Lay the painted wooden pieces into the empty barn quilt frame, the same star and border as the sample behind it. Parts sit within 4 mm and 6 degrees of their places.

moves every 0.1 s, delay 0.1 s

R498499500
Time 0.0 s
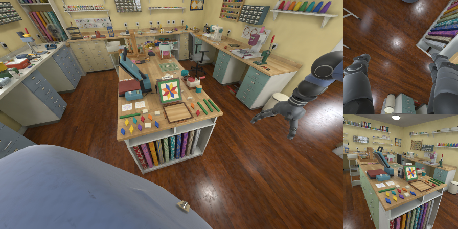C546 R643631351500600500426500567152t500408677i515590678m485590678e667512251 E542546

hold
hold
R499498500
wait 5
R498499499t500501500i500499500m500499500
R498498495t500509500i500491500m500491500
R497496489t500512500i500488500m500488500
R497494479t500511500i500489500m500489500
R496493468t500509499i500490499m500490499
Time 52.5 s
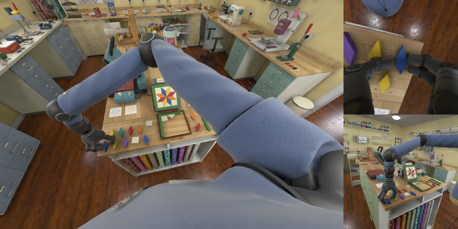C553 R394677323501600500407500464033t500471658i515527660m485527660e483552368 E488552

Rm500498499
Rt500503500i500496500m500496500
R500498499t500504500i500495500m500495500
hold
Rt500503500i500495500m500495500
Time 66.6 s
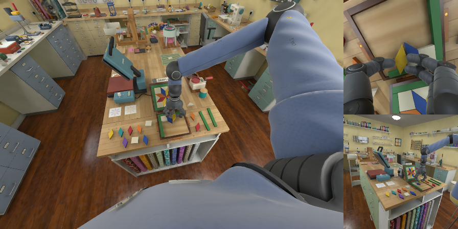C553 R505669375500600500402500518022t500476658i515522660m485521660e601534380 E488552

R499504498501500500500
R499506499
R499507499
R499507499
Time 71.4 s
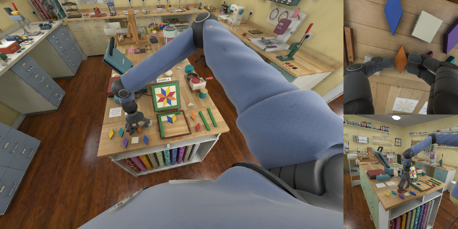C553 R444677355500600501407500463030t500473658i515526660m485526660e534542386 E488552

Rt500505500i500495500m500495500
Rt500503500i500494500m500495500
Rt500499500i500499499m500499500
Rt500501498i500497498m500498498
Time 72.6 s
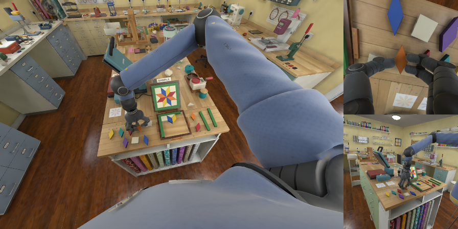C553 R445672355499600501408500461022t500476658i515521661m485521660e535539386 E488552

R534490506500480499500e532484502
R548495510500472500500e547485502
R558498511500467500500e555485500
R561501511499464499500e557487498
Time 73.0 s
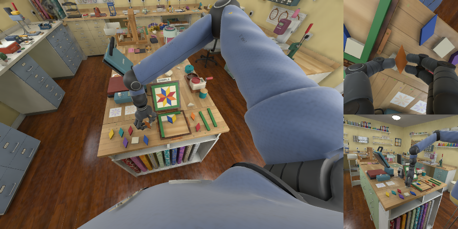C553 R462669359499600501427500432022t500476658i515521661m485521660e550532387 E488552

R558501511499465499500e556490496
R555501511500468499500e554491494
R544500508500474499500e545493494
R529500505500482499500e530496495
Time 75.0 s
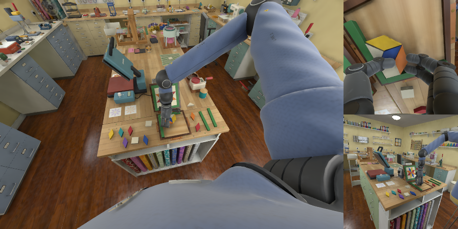C553 R493675367500600500481500402022t500476658i515521661m485521660e581529384 E488552

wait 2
Rt500502499m500498499
R499498499t500501500i500499500m500499500
Rt500499500i500501500m500501500
R499498499t500498500i500503500m500503500
R499497499t500496500i500504500m500504500
R500495499t500491501i500510500m500510500
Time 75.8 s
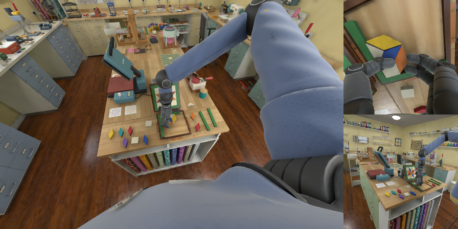C553 R492674367499600501481500402024t500475659i515522661m485521661e581529384 E488552

R499491499t500491501i500510500m500511500
R497487498i500508499
R487487497500498500500t500497500
R475490497500495500500t500499499m500501499
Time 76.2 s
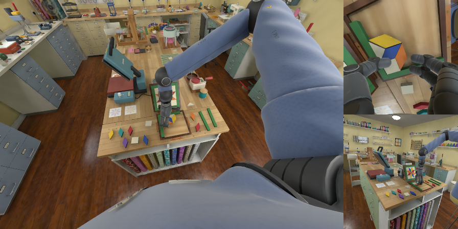C553 R491670367499600501481500402044t500466660i515532660m485533661e581527384 E488552

R460495496500492499500e460497505
R448499495500491499500e448500506
R445501494500490500500e448504504
R450501494500491500500e454506502
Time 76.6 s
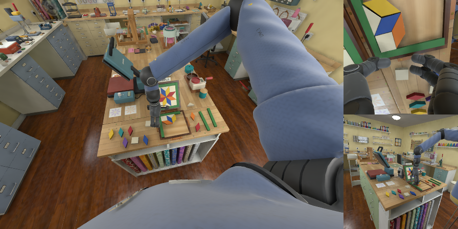C553 R476669366500600500492500400045t500465659i515533660m485533660e564526386 E488553

R464501496500493500500e465505500
R478500497500496500500
R490499498
hold
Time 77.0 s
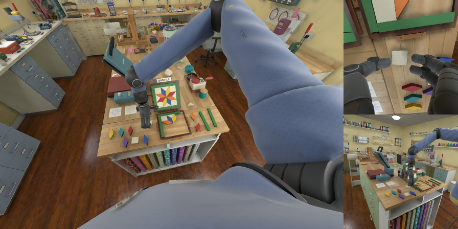C553 R459670365501600500503500400045t500465659i515533660m485533660e548526386 E488552

hold
hold
hold
hold
R499503500501499500500
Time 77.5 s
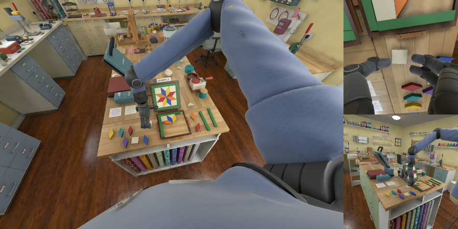C553 R459670365500600500502500400045t500465659i515533660m485533660e548527386 E488552

R499509500
R499513500
R499514500
R499511500
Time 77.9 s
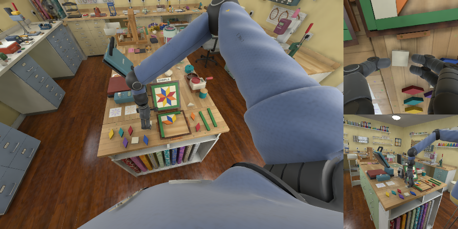C553 R459674365500600500503500400045t500465659i515533660m485533660e547529386 E488552

R499507499501499501500
hold
R499499498500500500500
R499498499
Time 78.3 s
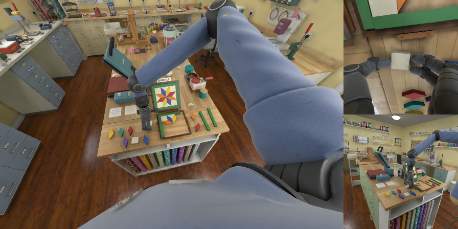C553 R459677365500600501504501400045t500465659i515533660m485533660e546532387 E488552

hold
Rt500502500i500496500m500496500
Rt500503500i500495500m500495500
Rt500505500
Rt500506500i500495500m500495500
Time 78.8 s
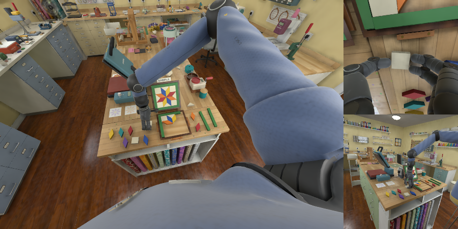C553 R459677365500600501504501400041t500467658i515531660m485530660e546532387 E488552

Ri500495500m500495500
Rt500499500i500499500m500499500
Rt500501498i500499499m500498499
Rt500503498i500499499
Rt500504498i500498499m500497499
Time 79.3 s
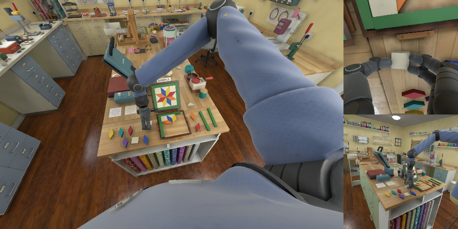C553 R459677365500600501504501400036t500469659i515528660m485527660e546532387 E488552

R499497499
R499493499
R500487499
R502482499
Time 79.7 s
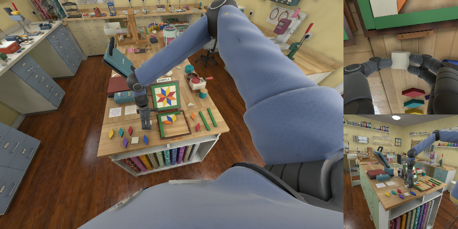C553 R459675365500600501504501400036t500469659i515528660m485528660e547532386 E488552

R510482502500499500500
R520486505500498500500
R534491509500497500500e534490498
R546496512500496500500e544491497
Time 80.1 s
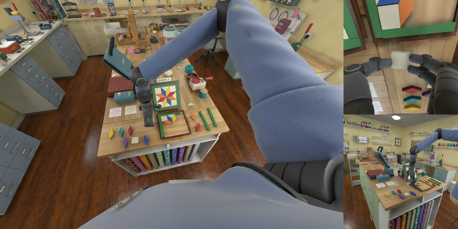C553 R466669367499600501506501400036t500469659i515528660m485528660e554527386 E488552

R553499513500495500500
R555499515500495499500
R556500515499495499500e556497491
R555501514499495499500e555497489
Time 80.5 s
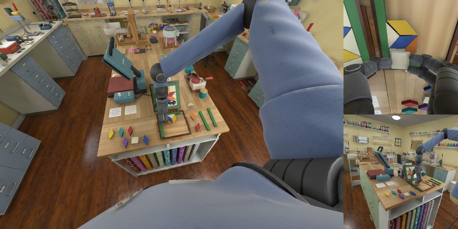C553 R489669374499600501513501401036t500469659i515528660m485528660e576523384 E488552

R552500513500496499500e551500488
R545500512500496499500e549508488
R531500508500497499500e543518490
R519500505500498499500e532522493
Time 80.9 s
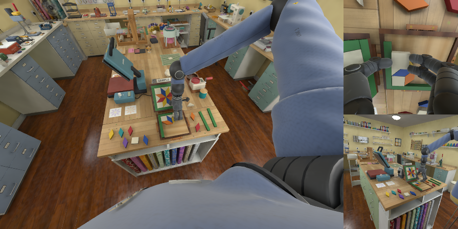C553 R509670379500600500520500402036t500469659i515528660m485528660e599524379 E488552

R508499502e515514497
hold
hold
hold
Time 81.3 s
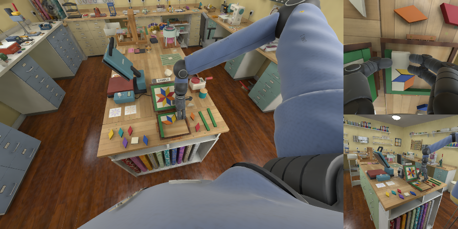C553 R514670381500600500521500402036t500469659i515528660m485528660e606529377 E488552

R500500499
R500503499501501500500
R499506499
R498507498
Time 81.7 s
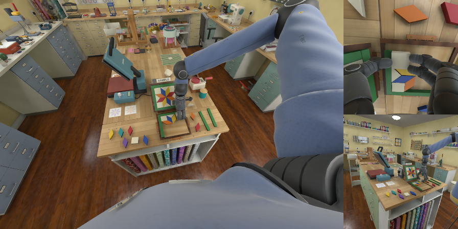C553 R514671381500600500521500402036t500469659i515528660m485528660e606530377 E488552

R498507499500500501500
R497505499
R497502500
R496501500
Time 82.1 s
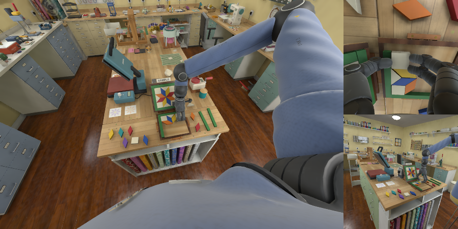C553 R513674381499600500521500402036t500469659i515528660m485528660e606532377 E488552

hold
hold
R499499498
hold
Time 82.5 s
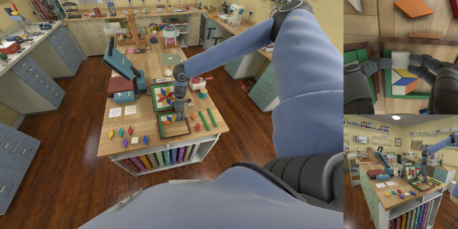C553 R513675381499600500521501402036t500469659i515528660m485528660e605533378 E488552

R499499499
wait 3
Rt500502500i500499500m500498500
R500498499t500501500i500499500m500499500
Rt500498500i500502500m500502500
R499498499t500497500i500503500m500503500
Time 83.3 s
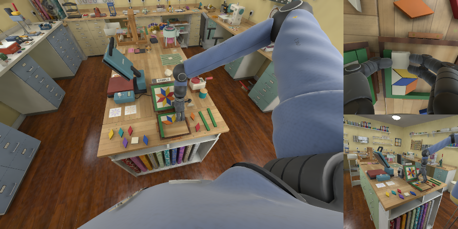C553 R513675381499600500521501402036t500469659i515528660m485528660e605533378 E488552

R499497498t500496500i500504500m500504500
R499494499t500498500
R500490499i500502500m500502500
R502486500
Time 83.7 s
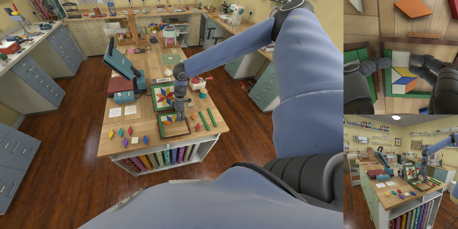C553 R513673381499600500521501402043t500466659i515531660m485531660e606532378 E488552

R511486503t500501500
R523489507e522492489
R536493513e536497483
R544496521500501500500e546514479
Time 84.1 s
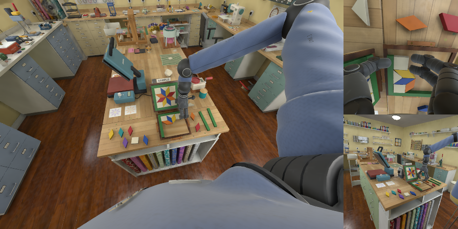C553 R520669384499600501521501402043t500466659i515532660m485532660e612529375 E488552

R541500531e539519482
R532501540500501499500
R519502545
R509502546
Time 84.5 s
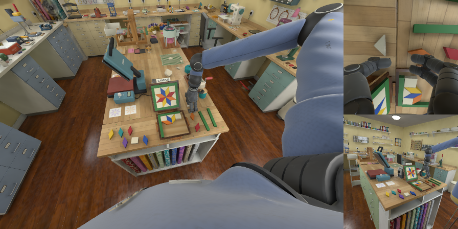C553 R536669399499600500519500402043t500467659i515532660m485532660e626533367 E488552

R504501535
R502500520
R501499508
R500498501
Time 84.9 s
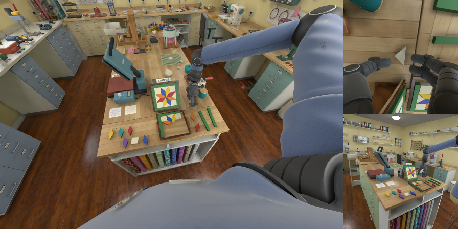C553 R539670412500600499519500402043t500467659i515532660m485532660e625534368 E488552

hold
hold
hold
hold
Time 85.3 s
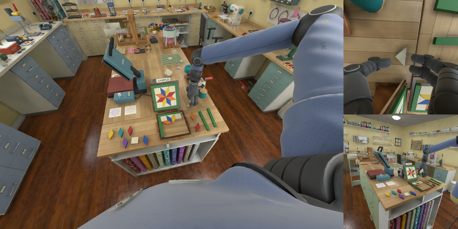C553 R539670413500600500519500402043t500467659i515532660m485532660e625534369 E488552

hold
R498498499
hold
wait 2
R499503498t500505500i500495500m500495500
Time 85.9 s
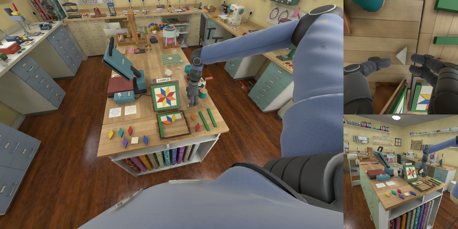C553 R539670413500600500519500402043t500467659i515532660m485532660e624534369 E488552

R499509498
R499513499t500502500i500499500m500499500
R499514499t500502499i500499499m500499499
R499511498t500501500i500498500m500498500
